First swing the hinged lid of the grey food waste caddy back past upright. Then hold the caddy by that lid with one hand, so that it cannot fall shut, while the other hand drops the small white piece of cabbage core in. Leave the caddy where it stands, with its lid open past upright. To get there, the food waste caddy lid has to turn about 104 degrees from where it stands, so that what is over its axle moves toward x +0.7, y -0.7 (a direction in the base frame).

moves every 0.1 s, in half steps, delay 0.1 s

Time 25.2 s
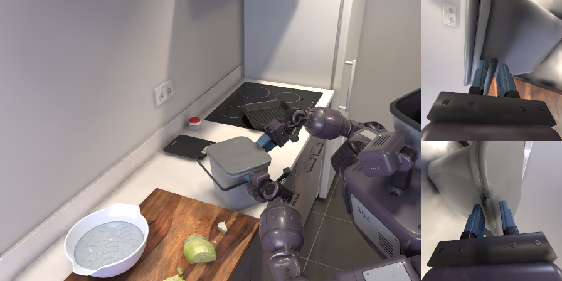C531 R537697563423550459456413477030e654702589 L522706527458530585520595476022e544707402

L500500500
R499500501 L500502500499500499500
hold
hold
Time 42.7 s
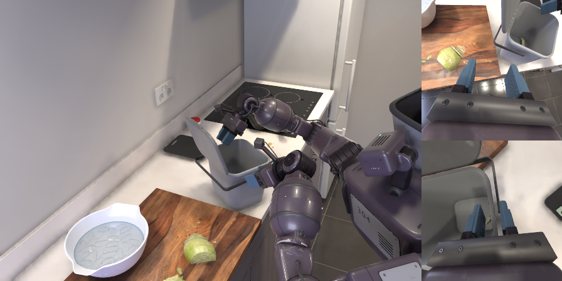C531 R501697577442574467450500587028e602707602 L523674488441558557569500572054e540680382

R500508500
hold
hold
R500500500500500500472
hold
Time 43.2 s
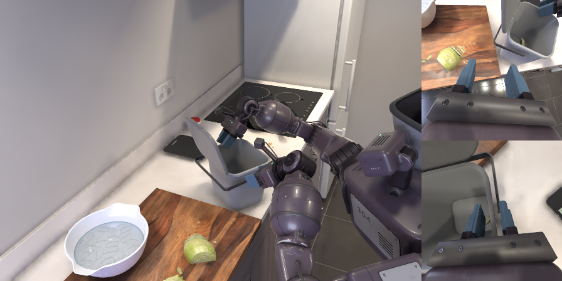C531 R501699577442574467450500587028e602708602 L523674488441558557569500572054e540680382

hold
hold
hold
hold
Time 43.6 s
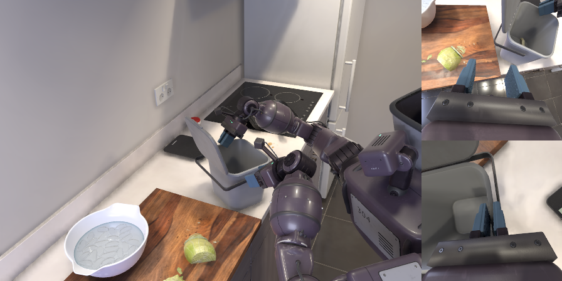C531 R501699577442574467450500587010e602708602 L523674488441558557569500572054e540680382

R501500504500502500500
R505500512501506501500
R510498520501514501500
R514498531501520501500
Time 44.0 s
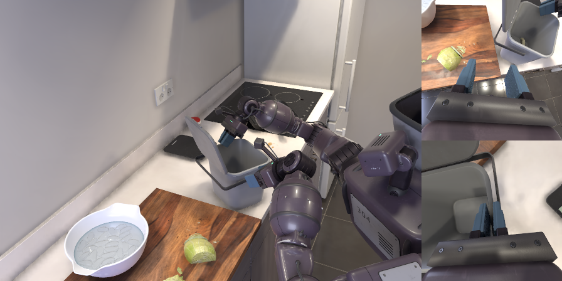C531 R502699579441574469453500589010e604708602 L523674488441558557569500572054e540680382

R518498538501526501500
R521498542501530501500
R526498544500530500500
R526498544501530499500
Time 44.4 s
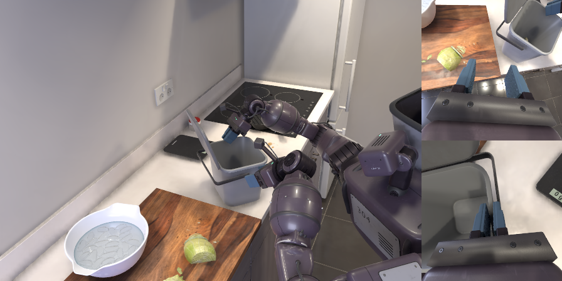C531 R506699587436574480471501596010e610709601 L523674488441558557569500572054e540680382

R524498543501532499500
R526498541503532500500
R526500538501532501500
R527500537501532501500
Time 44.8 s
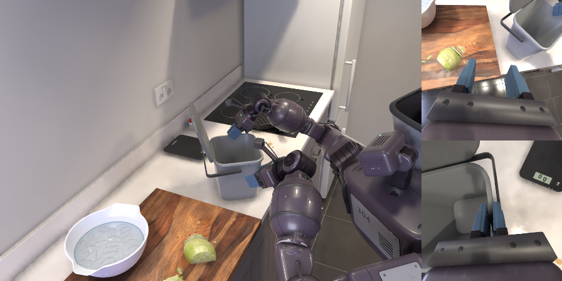C531 R510699594433574493491500600009e615709601 L523674488441558557569500572054e540680382

R526500536501532499500
R528500534501530499500
R526500533501530499500
R526500530503532500500
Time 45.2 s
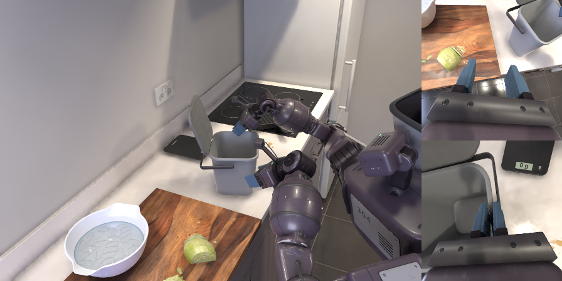C531 R516699602433574508513501599009e620710600 L523674488441558557569500572054e540680382

R525500528501532499500
R527500527501530499500
R524500524501528499500
R521500521503528500500
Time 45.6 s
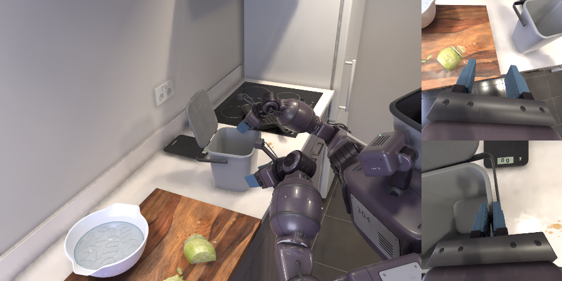C531 R521699607437574522534501594010e624710599 L523674488441558557569500572054e540680382

R516502518501524499500
R512502513501518499500
R508502509501512499520
hold
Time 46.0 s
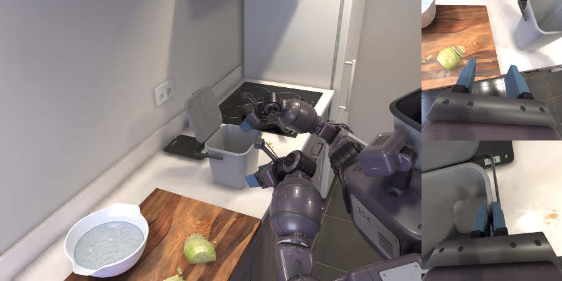C531 R524699610441574532548501588010e626710598 L523674488441558557569500572054e540680382

hold
hold
hold
R500500500
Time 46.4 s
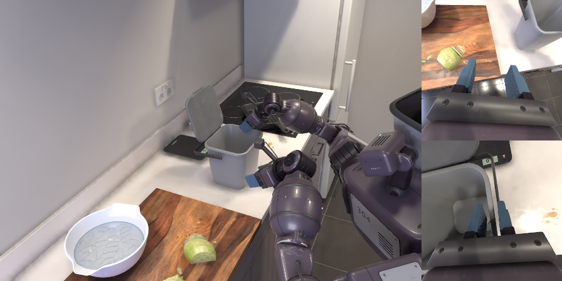C531 R524699611441574532548500587029e626710598 L523674488441558557569500572054e540680382

hold
hold
R500494500
R500482500
R503464497
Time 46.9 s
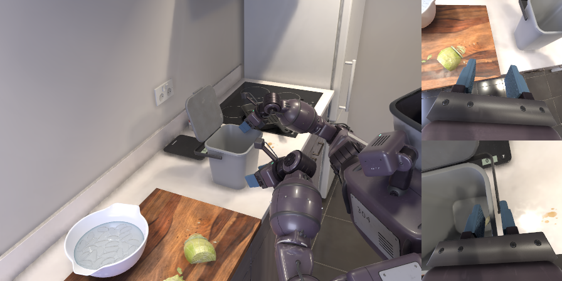C531 R524699611442574533549500587030e625709599 L523674488441558557569500572054e540680382

R507442496
R518424490
R529410485
R540412478
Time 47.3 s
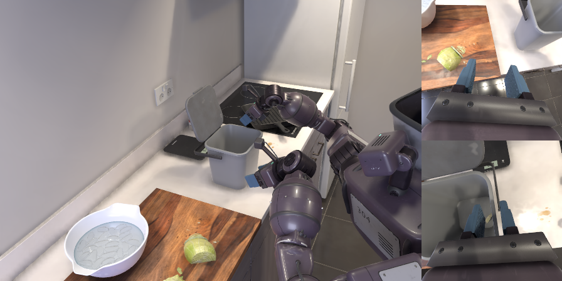C531 R526688610442574533549500587030e624704601 L523674488441558557569500572054e540680382

R543426476
R538448480e520466504
R528466486e528466502
R519480491e524474500
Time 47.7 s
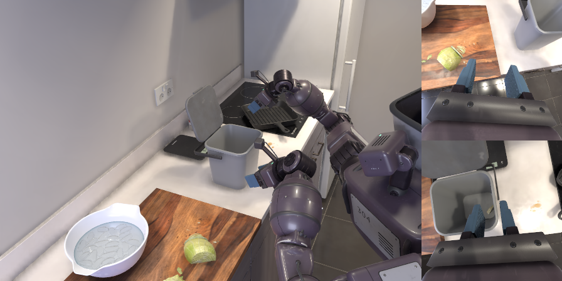C531 R534673605442574533549500587030e624697602 L523674488441558557569500572054e540680382

Re510488499
hold
hold
hold
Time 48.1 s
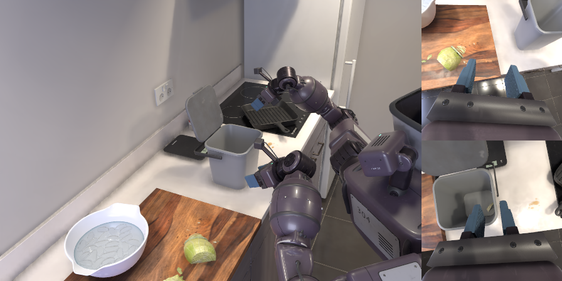C531 R537671604442574533549499587030e627693602 L523674488441558557569500572054e540680382

hold
hold
hold
hold
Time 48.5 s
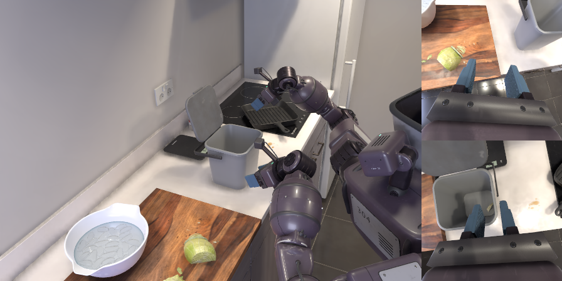C531 R537671604442574533549500587030e627693602 L523674488441558557569500572054e540680382

hold
hold
hold
hold
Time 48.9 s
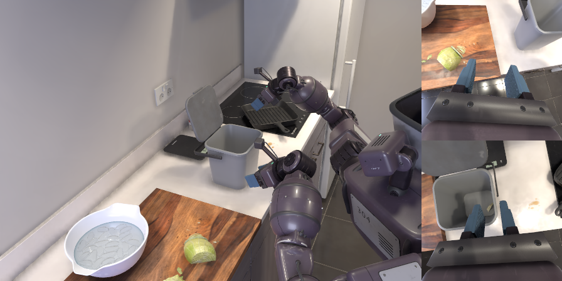C531 R537671604442574533549500587030e627694602 L523674488441558557569500572054e540680382

done
